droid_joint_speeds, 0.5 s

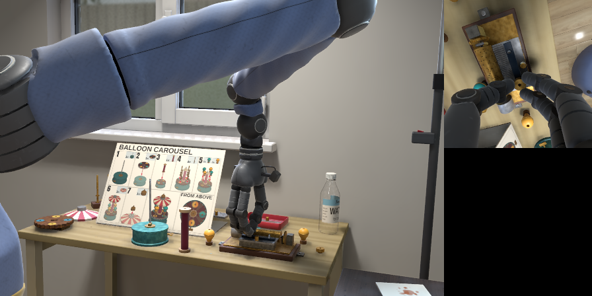R joints 119 42 -130 105 -66 15 -17, 762 -318 69, 0 1 -100, -97 26 0, 9, tips 0 -17 176, 15 15 178, -15 14 178. Torso joints 454. Camera -419 -803 446, 89 43 -14, 43 -90 2

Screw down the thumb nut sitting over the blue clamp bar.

[-0.11, 0.07, 0.19, -0.01, -0.14, -0.06, 1.57, 1.00, 0.000, -0.001, 0.002, 0.000, -0.001, 0.002, 0.000, -0.002, 0.001, -0.001]
